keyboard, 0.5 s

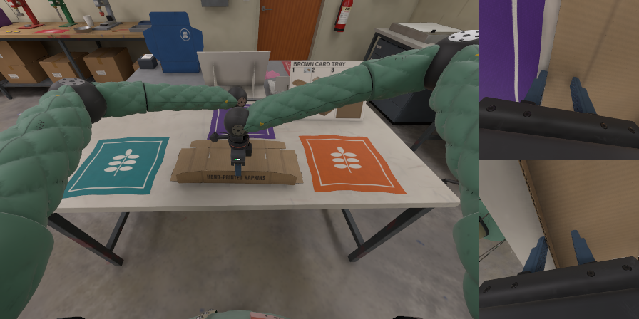R -4 524 469, 0 100 1, 2 -1 100, 41. L -11 571 691, 0 100 -8, -2 -8 -100, 40. Base. Head 0 45. Camera 587, 0 71 70, 100 0 0

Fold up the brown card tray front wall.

R> f5 s21 x1 L> x1
